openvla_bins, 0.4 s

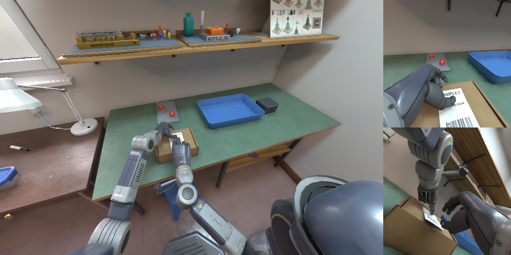R -63 92 621, -6 -17 98, -16 -97 -18, 18, tips 15 30 124, 24 64 126, 7 63 125, -10 40 66, -22 39 60. L -101 26 730, 58 27 77, 35 77 -54, 26, tips 16 -18 124, 15 -76 125, 6 -43 74, -10 -40 66, -21 -39 60. Base. Head -16 44. Camera 625, 0 -72 -69

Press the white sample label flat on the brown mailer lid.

129 128 128 128 129 129 59 128 125 128 128 130 128 128 131 128 128 128 128 128 128 128 128 128 127 128 128 128 87 127 128 128 128 128 128 128 128 128 128 128 128 128 128 128 128 128 128 128 128
